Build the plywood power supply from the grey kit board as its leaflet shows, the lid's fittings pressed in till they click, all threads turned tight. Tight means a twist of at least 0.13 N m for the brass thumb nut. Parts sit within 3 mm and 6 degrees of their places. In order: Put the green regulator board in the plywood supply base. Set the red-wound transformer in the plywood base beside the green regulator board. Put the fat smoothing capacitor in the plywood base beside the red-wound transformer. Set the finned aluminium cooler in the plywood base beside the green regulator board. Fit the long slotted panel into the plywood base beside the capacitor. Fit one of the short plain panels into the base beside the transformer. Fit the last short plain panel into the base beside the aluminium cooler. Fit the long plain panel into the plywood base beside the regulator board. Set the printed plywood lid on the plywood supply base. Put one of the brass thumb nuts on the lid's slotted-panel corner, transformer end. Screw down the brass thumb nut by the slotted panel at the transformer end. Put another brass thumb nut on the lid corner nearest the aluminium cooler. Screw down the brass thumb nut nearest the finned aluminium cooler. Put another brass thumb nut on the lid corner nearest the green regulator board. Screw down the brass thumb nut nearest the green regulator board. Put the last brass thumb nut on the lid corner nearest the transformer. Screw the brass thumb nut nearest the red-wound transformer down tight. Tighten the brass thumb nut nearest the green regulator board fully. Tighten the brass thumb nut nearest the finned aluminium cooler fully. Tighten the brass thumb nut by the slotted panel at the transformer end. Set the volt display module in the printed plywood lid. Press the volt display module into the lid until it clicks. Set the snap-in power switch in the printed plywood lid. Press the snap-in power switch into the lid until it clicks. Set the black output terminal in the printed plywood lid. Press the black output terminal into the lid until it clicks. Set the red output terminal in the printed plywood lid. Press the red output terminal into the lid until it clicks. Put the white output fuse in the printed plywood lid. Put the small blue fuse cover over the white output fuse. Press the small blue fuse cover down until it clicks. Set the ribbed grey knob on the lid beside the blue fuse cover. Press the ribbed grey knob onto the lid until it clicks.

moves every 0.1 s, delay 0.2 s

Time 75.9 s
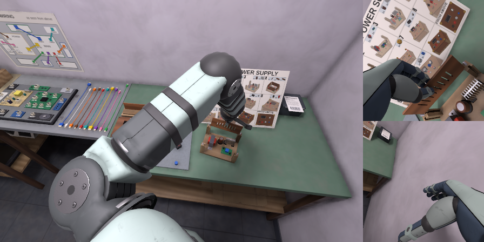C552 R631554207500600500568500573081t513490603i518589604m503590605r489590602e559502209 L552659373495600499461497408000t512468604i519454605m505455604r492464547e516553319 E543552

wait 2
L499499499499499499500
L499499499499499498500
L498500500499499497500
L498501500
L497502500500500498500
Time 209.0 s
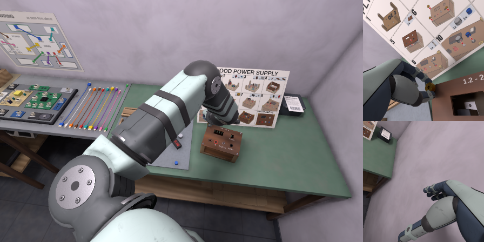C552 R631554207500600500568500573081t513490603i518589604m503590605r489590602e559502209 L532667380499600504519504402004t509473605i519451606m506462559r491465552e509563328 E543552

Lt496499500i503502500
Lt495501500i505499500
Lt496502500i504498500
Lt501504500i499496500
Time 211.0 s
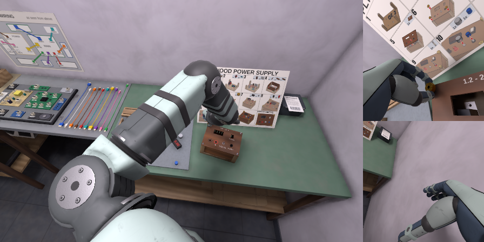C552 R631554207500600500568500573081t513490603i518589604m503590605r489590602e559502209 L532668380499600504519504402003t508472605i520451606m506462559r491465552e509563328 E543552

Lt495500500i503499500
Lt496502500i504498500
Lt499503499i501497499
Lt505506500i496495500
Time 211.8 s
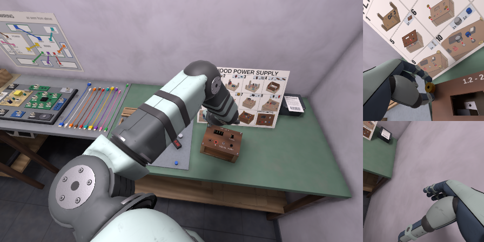C552 R631554207500600500568500573081t513490603i518589604m503590605r489590602e559502209 L532668380499600504519504402010t508477605i519446606m506462559r491465552e509563328 E543552

Lt502488497i501513497
Lt501487497i502514497
Lt498488498
hold
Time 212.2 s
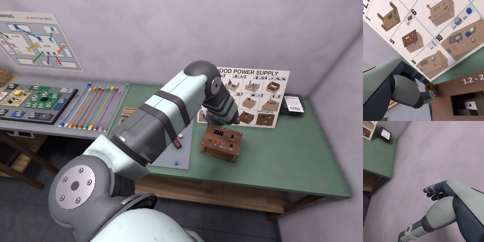C552 R631554207500600500568500573081t513490603i518589604m503590605r489590602e559502209 L532668380499600504519504402006t514474604i513449605m506462559r491465552e509563328 E543552

Lt497488497i502512496
Lt498487497i503513496
Lt498486497
Lt498486497i503513496
Lt499485497i502514496
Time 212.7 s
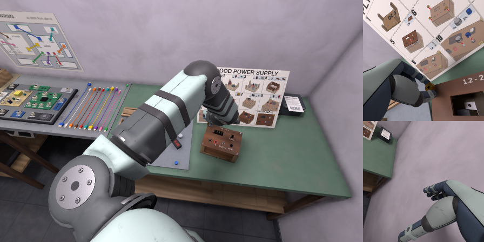C552 R631554207500600500568500573081t513490603i518589604m503590605r489590602e559502209 L532667380499600504519504402005t512474604i515450606m506462559r491465552e509563328 E543552

hold
Li498514495
Lt496499499i502501499
Lt495502499i504498499
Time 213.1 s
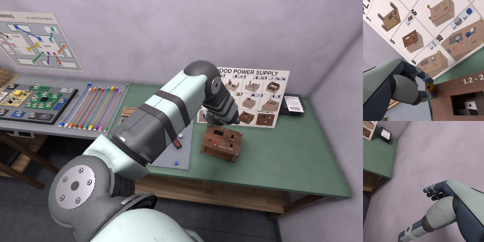C552 R631554207500600500568500573081t513490603i518589604m503590605r489590602e559502209 L532667380499600504519504402002t506471605i522452606m506462559r491465552e509563328 E543552

Lt497503500
Lt502505500i499495500
Lt508506500i492494500
Lt512506500i488494500
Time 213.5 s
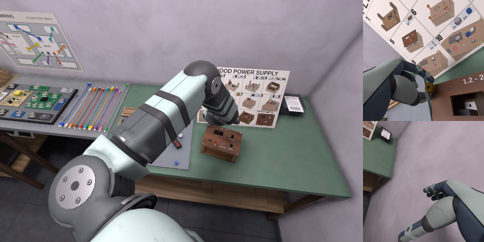C552 R631554207500600500568500573081t513490603i518589604m503590605r489590602e559502209 L532668380498600504519504402002t502472604i525451605m506462559r491465552e509563328 E543552

Lt511502500i490498500
Lt506496499i495504499
Lt502489498i499511498
Lt501486497i502515497
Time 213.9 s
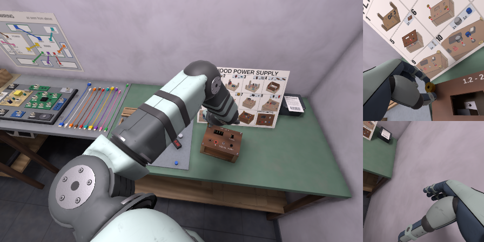C552 R631554207500600500568500573081t513490603i518589604m503590605r489590602e559502209 L532668380499600504519504402012t512478604i515445606m506462559r491465552e509563328 E543552

Lt498488497i502513497
hold
Lt498488497i502512496
Lt498487497i503513496
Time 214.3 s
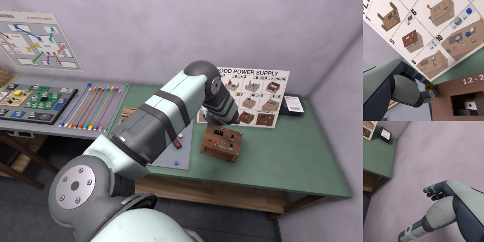C552 R631554207500600500568500573081t513490603i518589604m503590605r489590602e559502209 L532668380499600504519504402006t513474604i514450606m506462559r491465552e509563328 E543552

L498500499
Lt498486497i503513496
Lt499486497i502514495
Lt500485497
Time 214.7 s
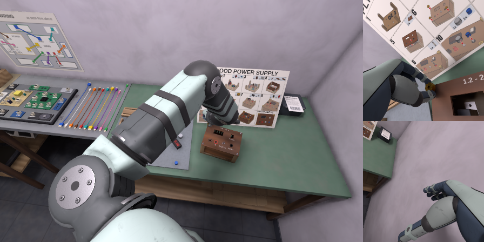C552 R631554207500600500568500573081t513490603i518589604m503590605r489590602e559502209 L532668380499600504519504402005t511474605i517450606m506462559r491465552e509563328 E543552

Li499514495
Lt496498500i502502500
Lt495501500i504499500
Lt495502500
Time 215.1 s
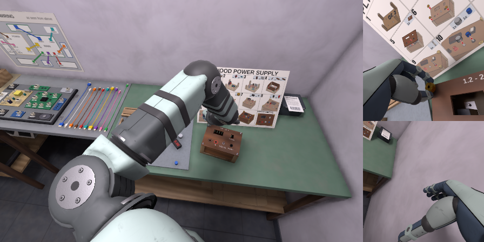C552 R631554207500600500568500573081t513490603i518589604m503590605r489590602e559502209 L532668380499600504519504402001t506471605i523452606m506462559r491465552e509563328 E543552

Lt500505499i500496499
Lt506506500i494494500
Lt511507500i489494500
Lt512505500i489496500
